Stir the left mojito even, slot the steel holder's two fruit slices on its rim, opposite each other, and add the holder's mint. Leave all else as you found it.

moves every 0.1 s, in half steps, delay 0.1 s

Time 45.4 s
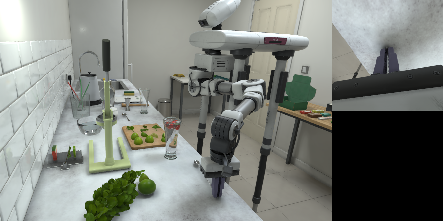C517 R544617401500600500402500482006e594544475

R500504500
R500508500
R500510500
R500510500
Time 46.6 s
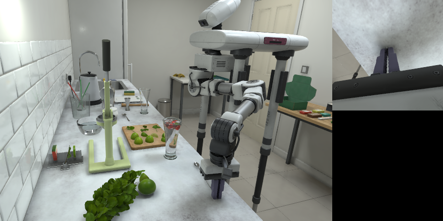C517 R544619401500600500402500482006e594545475

R500500500500500500519
hold
hold
hold
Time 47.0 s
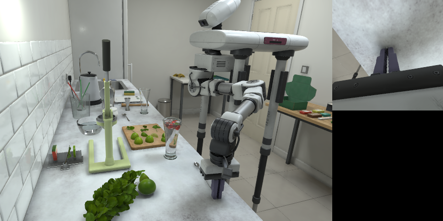C517 R544619401500600500402500482006e594545475

hold
hold
hold
hold
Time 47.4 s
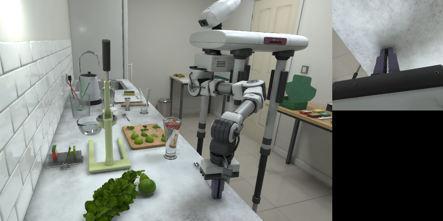C517 R544619401500600500402500482009e594545475

hold
hold
hold
hold
